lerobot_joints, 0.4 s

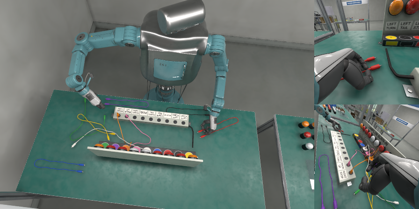R joints -13 72 19 106 105 -69 -31, 369 -396 189, -16 20 -97, 76 65 1, 9, tips 18 30 106, 18 65 108, 7 44 74. L joints -15 25 1 108 27 -36 46, 413 281 -3, 29 -53 -79, -88 -48 -1, 0, tips 19 -36 106, 19 -54 108, 6 -44 74. Torso joints 352. Base. Camera 841 -40 1293, -42 -1 -91, -10 99 3
{"right_j1.pos": -13.5, "right_j2.pos": 72.0, "right_j3.pos": 18.9, "right_j4.pos": 105.6, "right_j5.pos": 104.9, "right_j6.pos": -68.9, "right_j7.pos": -31.1, "right_grip.pos": 10, "right_thumb_x.pos": 17.5, "right_thumb_y.pos": 29.7, "right_thumb_z.pos": 106.4, "right_index_x.pos": 17.9, "right_index_y.pos": 64.8, "right_index_z.pos": 107.9, "right_middle_x.pos": 6.6, "right_middle_y.pos": 43.6, "right_middle_z.pos": 74.1, "left_j1.pos": -15.5, "left_j2.pos": 24.9, "left_j3.pos": 0.7, "left_j4.pos": 108.5, "left_j5.pos": 27.4, "left_j6.pos": -35.6, "left_j7.pos": 46.4, "left_grip.pos": 0, "left_thumb_x.pos": 18.8, "left_thumb_y.pos": -36.2, "left_thumb_z.pos": 106.3, "left_index_x.pos": 19.1, "left_index_y.pos": -53.9, "left_index_z.pos": 107.6, "left_middle_x.pos": 6.1, "left_middle_y.pos": -43.8, "left_middle_z.pos": 74.1, "t1.pos": 352.1, "forward.pos": 0.0, "left.pos": 0.0, "turn_left.pos": 0.0}

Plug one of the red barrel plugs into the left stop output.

{"right_j1.pos": -13.3, "right_j2.pos": 72.1, "right_j3.pos": 18.7, "right_j4.pos": 105.6, "right_j5.pos": 105.0, "right_j6.pos": -68.8, "right_j7.pos": -31.0, "right_grip.pos": 10, "right_thumb_x.pos": 17.5, "right_thumb_y.pos": 29.4, "right_thumb_z.pos": 106.4, "right_index_x.pos": 17.4, "right_index_y.pos": 65.4, "right_index_z.pos": 107.2, "right_middle_x.pos": 6.6, "right_middle_y.pos": 43.9, "right_middle_z.pos": 73.3, "left_j1.pos": -15.4, "left_j2.pos": 24.8, "left_j3.pos": 0.4, "left_j4.pos": 107.8, "left_j5.pos": 27.5, "left_j6.pos": -35.4, "left_j7.pos": 46.3, "left_grip.pos": 0, "left_thumb_x.pos": 21.1, "left_thumb_y.pos": -60.4, "left_thumb_z.pos": 89.3, "left_index_x.pos": 23.8, "left_index_y.pos": -31.5, "left_index_z.pos": 91.3, "left_middle_x.pos": 6.2, "left_middle_y.pos": -43.8, "left_middle_z.pos": 68.8, "t1.pos": 351.9, "forward.pos": 0.1, "left.pos": 0.0, "turn_left.pos": 0.0}
